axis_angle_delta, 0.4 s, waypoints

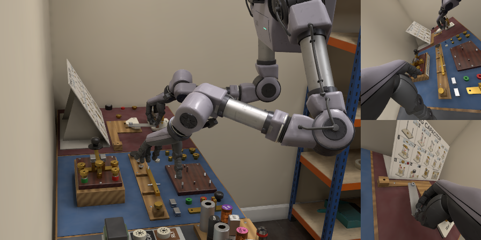R 406 -313 91, 5 -3 -100, 80 -60 5, 6, tips 14 36 123, 21 58 125, 5 55 124, -12 41 57, -27 39 52. L 369 289 189, 3 -4 -100, -64 77 -5, 96, tips 15 12 123, 26 -105 124, 5 -106 125, -16 -106 122, -40 -102 103. Base. Camera 390 1381 721, -5 -94 -34, -100 3 5

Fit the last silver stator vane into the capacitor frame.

right position: -0.4 -5.8 4.8; rotation: -0.01 0.00 -1.00 30.1; gripper: 0.0; thumb: 0.3 1.9 -0.7; index: -0.1 -1.3 -0.5; middle: 0.0 -0.9 -0.4; ring: 0.0 0.2 -0.1; little: 0.0 0.1 -0.1
left position: 0.0 0.0 0.0
base: 0.0 0.0 0.0
